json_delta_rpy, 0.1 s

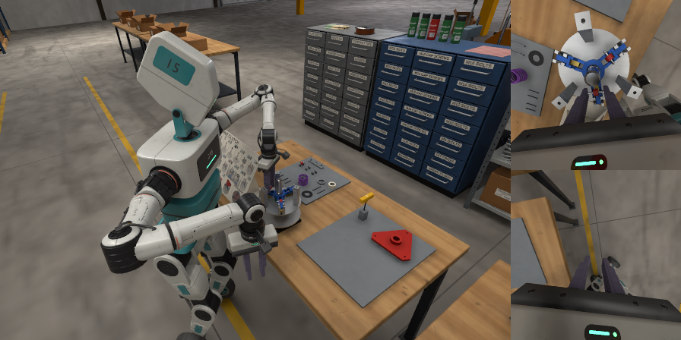R 399 -328 1028, 0 0 -100, -86 -50 0, 30. L 328 187 958, 0 0 -100, -22 -98 0, 37. Base. Camera 579 -878 1789, -24 80 -56, 97 25 -5

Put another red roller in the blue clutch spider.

{"left": {"position": {"x": 0.1, "y": -0.4, "z": -1.6}, "rotation": {"roll": 0.0, "pitch": 0.0, "yaw": 0.3}, "grip": 0.20}}
